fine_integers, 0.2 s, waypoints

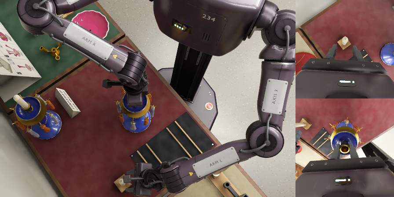R 322 -104 266, 0 0 -100, -86 -50 0, 28. L 579 1 128, 20 -46 -86, -91 -40 0, 50. Base. Camera 656 92 1387, -30 -13 -95, -44 90 2
32220,-10376,26596,-27246,15634,-8,2759,57877,91,12769,23348,-15188,6273,5040,0,0,0

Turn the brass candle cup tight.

32209,-10409,26629,-22849,21566,3,0,57895,13,12748,23353,-15197,6252,5040,-4,11,-3
